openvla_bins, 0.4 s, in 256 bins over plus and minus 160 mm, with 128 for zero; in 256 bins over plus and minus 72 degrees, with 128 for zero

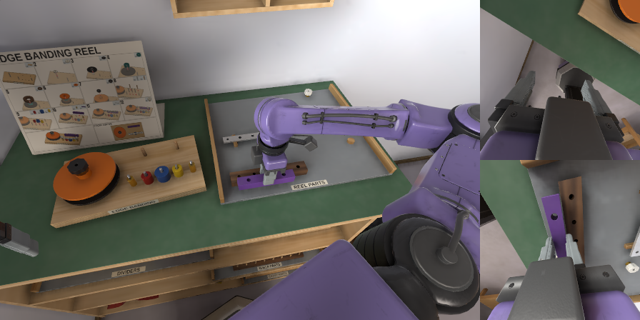R 74 42 625, -1 61 79, -19 -78 60, 25. L -433 184 408, 0 61 79, 85 -41 32, 94. Base. Head -31 52. Camera 1384, 0 -61 -79

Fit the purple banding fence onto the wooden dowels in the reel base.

141 70 121 128 128 128 0 128 128 128 128 128 128 255 128 128 128 128 128
